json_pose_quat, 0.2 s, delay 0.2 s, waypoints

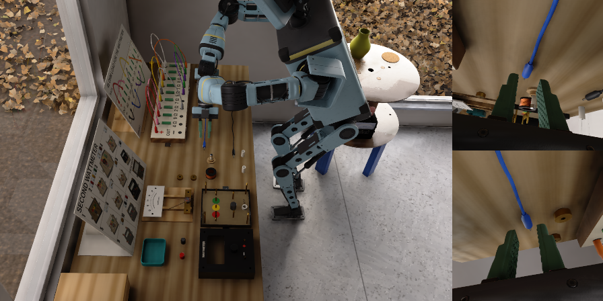R 495 -123 43, 0 -62 -79, 100 -1 1, 24. L 493 256 41, 0 63 -78, -100 -1 0, 24. Base. Camera 458 1596 1420, -3 -67 -74, -100 0 4
{"right": {"position": [0.495, -0.123, 0.043], "rotation": [0.233, 0.672, 0.665, -0.230], "gripper": 0.024}, "left": {"position": [0.493, 0.256, 0.041], "rotation": [0.235, -0.668, 0.664, 0.237], "gripper": 0.024}, "base": [0.000, 0.000, 0.000]}

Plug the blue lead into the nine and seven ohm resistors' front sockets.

{"right": {"position": [0.495, -0.138, 0.016], "rotation": [0.234, 0.674, 0.664, -0.226]}, "left": {"position": [0.493, 0.271, 0.017], "rotation": [0.235, -0.670, 0.664, 0.234]}}
